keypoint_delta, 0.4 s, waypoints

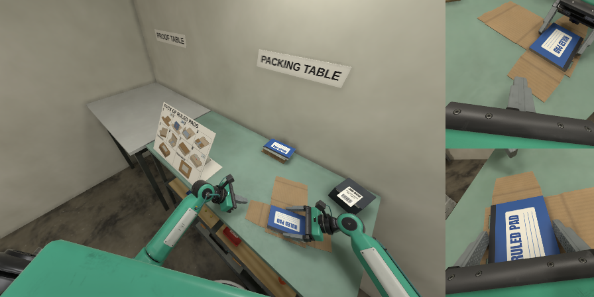R 271 674 266, -76 58 29, 37 2 93, 105. L 94 644 342, 81 57 11, 14 0 -99, 0. Base. Camera 1592, 0 69 72, 100 0 0

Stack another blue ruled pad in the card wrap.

R502489503498500495501500504 L500499498500500502500500502 B500500500
